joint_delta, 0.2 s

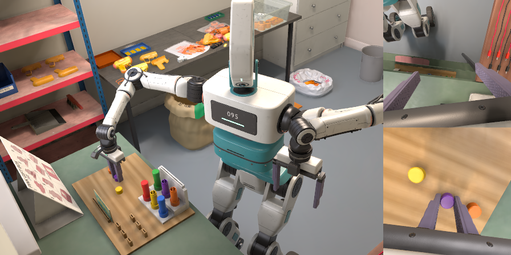R joints 100 81 -119 99 -92 71 23, 393 -475 26, 0 0 -100, -8 -100 0, 30. L joints 9 119 14 128 -53 89 -141, 289 333 285, 0 0 -100, 0 100 0, 128. Torso joints 316. Base. Camera 1161 690 1259, -60 -53 -60, -61 79 -9

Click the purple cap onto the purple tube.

R518510517513503534502492 L501499499500500501500500 B500500500
